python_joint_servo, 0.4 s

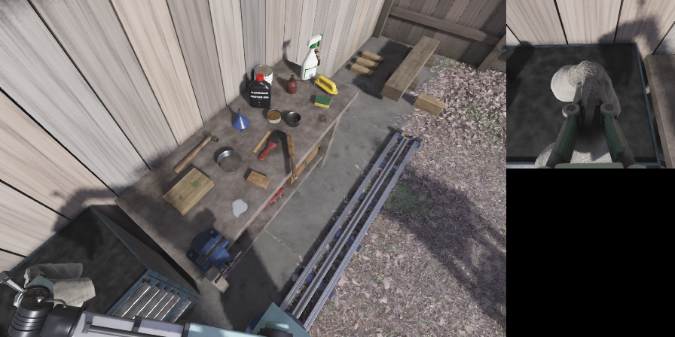R joints -30 118 111 114 -25 -69 -153, 761 307 1344, 82 2 -58, 2 -100 0, 6. Torso joints 667. Base. Camera 114 -36 2174, 37 -40 -84, -78 -63 -4
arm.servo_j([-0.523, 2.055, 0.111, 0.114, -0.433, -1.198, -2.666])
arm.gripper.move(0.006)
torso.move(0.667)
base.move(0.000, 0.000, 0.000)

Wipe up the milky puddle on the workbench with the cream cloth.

arm.servo_j([-0.535, 2.106, 0.105, 0.107, -0.448, -1.277, -2.664])
